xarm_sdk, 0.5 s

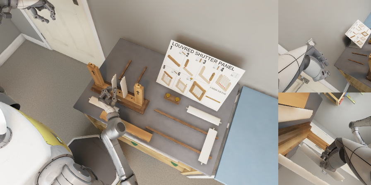R 477 -3 181, 94 33 0, -33 94 0, 2, tips 17 39 134, 25 58 135, 6 56 136, -11 46 60. L 504 371 445, 19 -10 -98, -94 27 -21, 15, tips 16 -33 134, 25 -64 136, 6 -64 135, -11 -41 63. Base. Camera 235 -406 1100, 31 27 -91, 62 -78 -2
right.set_servo_cartesian([477.0, -3.2, 181.0, -44.6, 89.8, -25.1])
right.set_gripper_position(18)
right.move_thumb(16.6, 38.6, 134.4)
right.move_index(25.2, 58.0, 135.2)
right.move_middle(6.2, 56.0, 135.6)
right.move_ring(-11.0, 46.3, 60.0)
left.set_servo_cartesian([503.7, 371.1, 445.2, -167.8, -2.3, -106.7])
left.set_gripper_position(123)
left.move_thumb(15.6, -32.9, 134.2)
left.move_index(25.0, -64.4, 135.7)
left.move_middle(6.2, -63.9, 135.3)
left.move_ring(-11.1, -41.1, 63.4)
base.move(0.0, 0.0, 0.0)

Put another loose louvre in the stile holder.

right.set_servo_cartesian([477.6, -5.2, 179.8, -52.4, 89.8, -32.9])
right.set_gripper_position(0)
right.move_thumb(14.6, 55.6, 128.4)
right.move_index(23.6, 50.1, 132.2)
right.move_middle(5.7, 47.5, 131.3)
right.move_ring(-11.0, 44.3, 61.0)
left.set_servo_cartesian([504.1, 369.0, 444.8, -167.9, -2.3, -106.6])
left.set_gripper_position(122)
left.move_thumb(16.0, -32.4, 134.3)
left.move_index(25.0, -64.8, 135.7)
left.move_middle(6.2, -63.8, 135.3)
left.move_ring(-11.1, -41.0, 63.5)
